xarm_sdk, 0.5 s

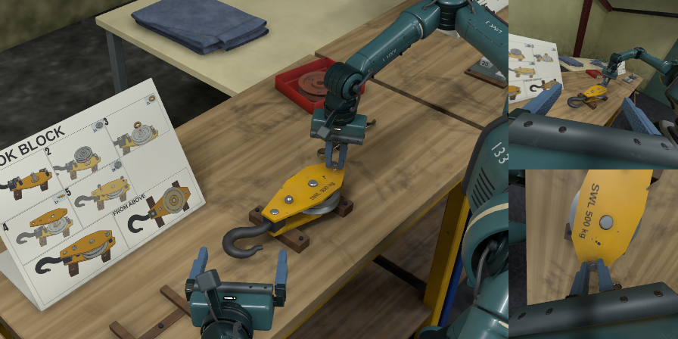R 442 -170 88, 0 -1 -100, 99 16 0, 16. L 438 320 260, 28 -96 -7, -95 -29 8, 110. Base. Camera 141 946 996, 31 -71 -63, -91 -40 0
right.set_servo_cartesian([441.7, -170.4, 88.3, 179.8, 0.3, 99.0])
right.set_gripper_position(122)
left.set_servo_cartesian([437.8, 319.7, 260.5, 132.7, -84.1, -26.1])
left.set_gripper_position(850)
base.move(0.0, 0.0, 0.0)

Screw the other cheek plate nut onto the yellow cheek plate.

right.set_servo_cartesian([441.3, -171.7, 88.2, 179.5, -0.3, 35.9])
right.set_gripper_position(0)
left.set_servo_cartesian([437.7, 319.5, 260.7, 133.0, -84.1, -26.4])
base.move(0.0, -0.1, 0.0)
